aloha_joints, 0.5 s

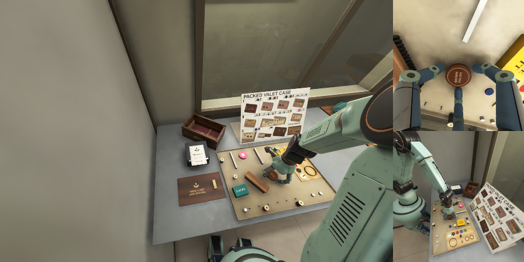R joints 21 24 122 6 27 54, 360 -147 19, -1 0 -100, 15 -99 0, 63, tips 0 -40 147, 34 20 146, -34 19 147. Torso joints 268. Base. Camera 51 217 665, 66 6 -75, 9 -100 0
[0.367, 0.415, 2.127, 0.113, 0.475, 0.951, 0.44, 0.000, -0.040, 0.147, 0.034, 0.020, 0.146, -0.034, 0.019, 0.147, 0.268, 0.000, 0.000, 0.000]

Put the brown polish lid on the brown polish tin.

[0.369, 0.416, 2.130, 0.124, 0.467, 0.939, 0.37, 0.000, -0.035, 0.147, 0.030, 0.018, 0.146, -0.030, 0.016, 0.147, 0.268, 0.000, 0.000, 0.000]
